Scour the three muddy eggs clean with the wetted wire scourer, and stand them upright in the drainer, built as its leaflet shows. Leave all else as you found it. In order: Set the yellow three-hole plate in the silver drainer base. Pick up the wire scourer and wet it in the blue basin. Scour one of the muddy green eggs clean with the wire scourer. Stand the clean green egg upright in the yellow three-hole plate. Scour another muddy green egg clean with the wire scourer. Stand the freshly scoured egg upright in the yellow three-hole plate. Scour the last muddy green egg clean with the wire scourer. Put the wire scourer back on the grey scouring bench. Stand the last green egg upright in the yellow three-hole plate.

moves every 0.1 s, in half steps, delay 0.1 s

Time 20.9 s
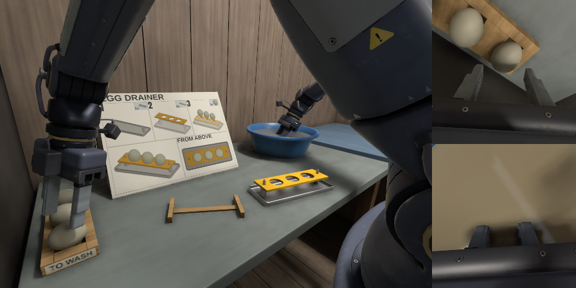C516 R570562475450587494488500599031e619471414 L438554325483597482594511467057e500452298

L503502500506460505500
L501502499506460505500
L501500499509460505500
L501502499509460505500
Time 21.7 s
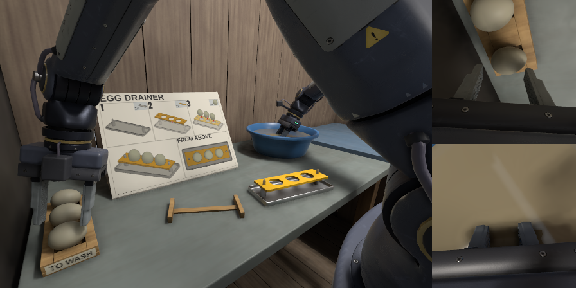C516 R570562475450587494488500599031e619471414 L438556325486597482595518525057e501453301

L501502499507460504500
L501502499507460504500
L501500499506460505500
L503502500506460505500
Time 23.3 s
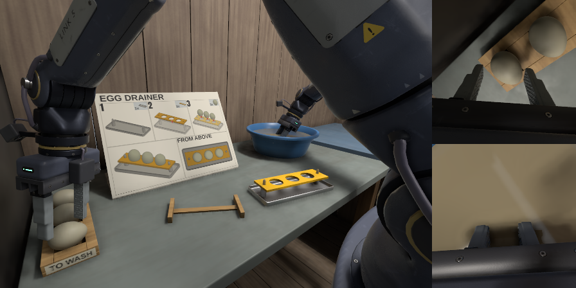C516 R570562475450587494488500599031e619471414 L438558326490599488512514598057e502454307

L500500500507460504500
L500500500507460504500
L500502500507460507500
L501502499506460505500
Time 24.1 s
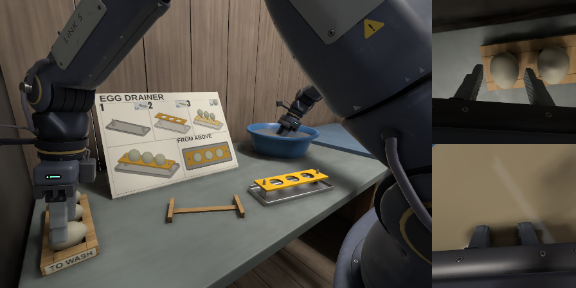C516 R570562475450587494488500599031e619471414 L438559326489599491456504590057e503454311

L498516496504478504500
L500524497501488501495
L500522497
L500518497
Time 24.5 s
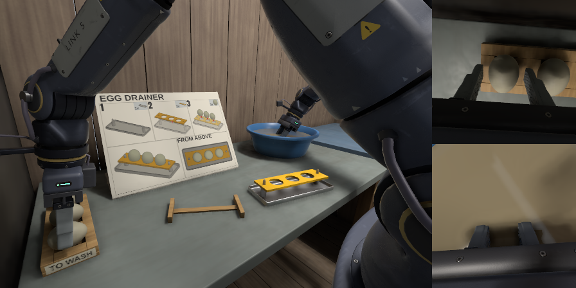C516 R570562475450587494488500599031e619471414 L437563326489599492441500581057e503455313

L500508497
hold
L500498500501500501495
L501498499
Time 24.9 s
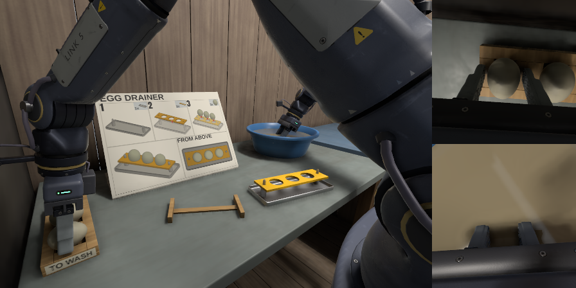C516 R570562475450587494488500599031e619471414 L437565326489599492441500581052e501457313

L501498499500500500495
hold
L501498499500500500495
hold
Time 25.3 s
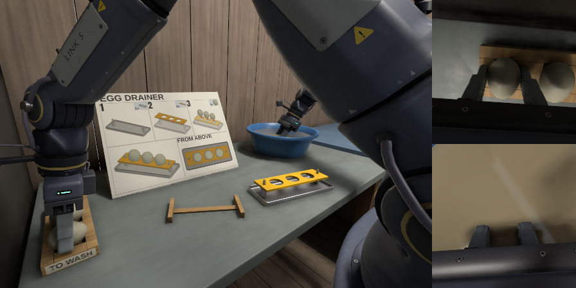C516 R570562475450587494488500599031e619471414 L437565326489599492441500581044e501456313

L501498499500500500495
hold
L501496499
L501484499
L503470500
L507450507
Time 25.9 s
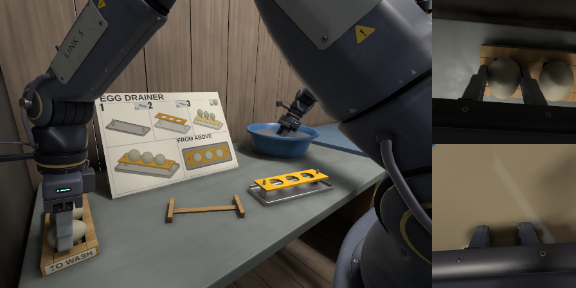C516 R570562475450587494488500599031e619471414 L437563325489599492441500581044e502456313

L519436515501502499500
L534434531504516496500
L550444546504532493500
L566454567507544493500
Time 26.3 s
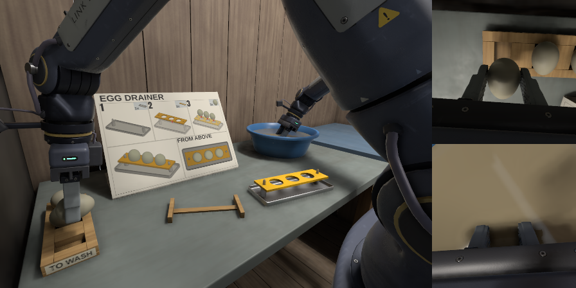C516 R570562475450587494488500599031e619471414 L442552330490599495447499585044e507450310

L583462582508550491500
L593470588511556491500
L597470595512560490500
L599472597514564494500
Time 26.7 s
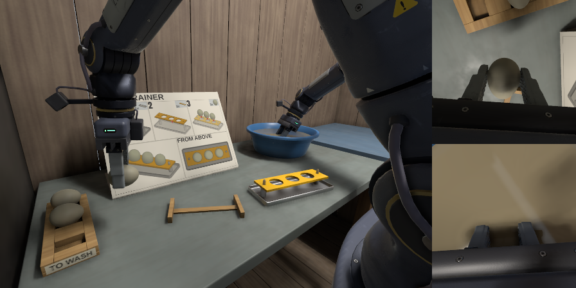C516 R570562475450587494488500599031e619471414 L459544347495600503481496598044e514445305

L600472598515568495500
L599472597515572498500
R501496499 L600470598517576499500
R501488499 L597472595518576501500
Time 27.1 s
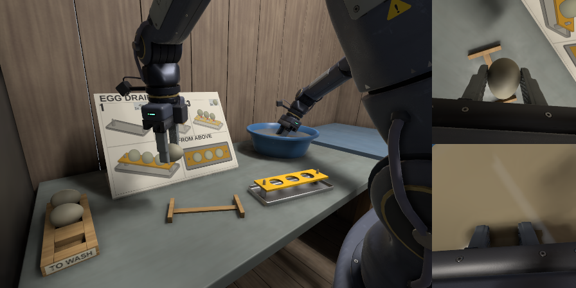C516 R570562475450587494488500599031e619471414 L479539367502599514530486595044e518442304

R504474498 L599472597521580503500
R506456497500500503500 L597472595523580508500
R508442497500498506500 L597470595523580510500
R511438494503496511500 L599470594523580513500
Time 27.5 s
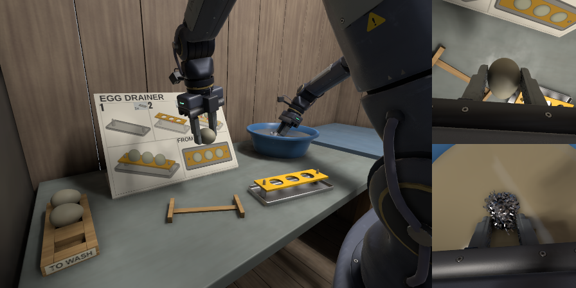C516 R571556475449586494488499599031e620468413 L499533387510596525576477561044e519442306

R515440492506494514500 L600470598527580514500
R519446488509492522500 L599470597529580516500
R522450488510490528500 L599470597529578519500
R525458485511488532500 L599470597531576520500
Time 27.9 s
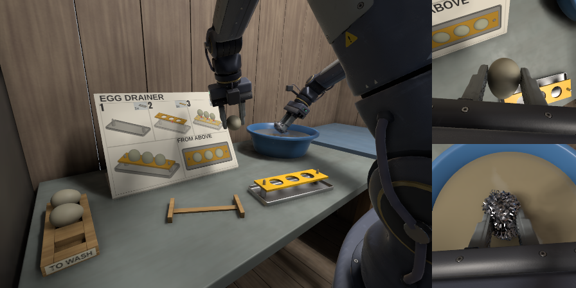C516 R574545474439579496484493598031e627462409 L519527407516592534598480506044e519444313

R525460482513486536500 L597470595532574521500
R529460480513486539500 L596472594531572523500
R529460480513486539500 L594474590529566524500
R529458480513486539500 L593480588529564527500
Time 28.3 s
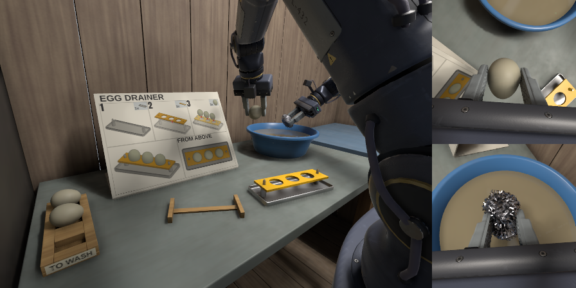C516 R579537471422562496478479595031e640460408 L539522427523587543589500454044e520449324

R527458479513486539500 L587486586529562527500
R530458479514486538500 L581494580524558527500
R527460479514486538500 L575498575519550526500
R518466481511488532500 L574502571519546526500
